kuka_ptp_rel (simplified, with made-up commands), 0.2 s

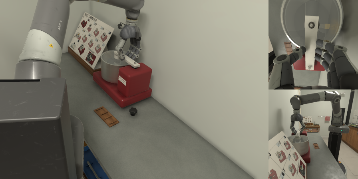R joints 3 49 -53 72 11 92 -18, 612 -346 245, 0 0 -100, 45 -89 0, 30, tips 0 -37 175, 30 17 178, 0 17 177, -30 16 178. Torso joints 802. Base. Camera -336 -137 691, 79 -23 -57, -20 -97 12

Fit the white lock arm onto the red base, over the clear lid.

PTP_REL {A1 0.02, A2 -0.07, A3 -0.01, A4 -0.11, A5 -0.14, A6 0.17, A7 -0.01}
GRIP(32.1)
SET_thumb({thumb_x 0.0, thumb_y -9.6, thumb_z 2.1})
SET_index({index_x 0.0, index_y 6.8, index_z 1.6})
SET_middle({middle_x 0.0, middle_y 6.3, middle_z 1.6})
SET_ring({ring_x 0.0, ring_y 6.8, ring_z 1.6})
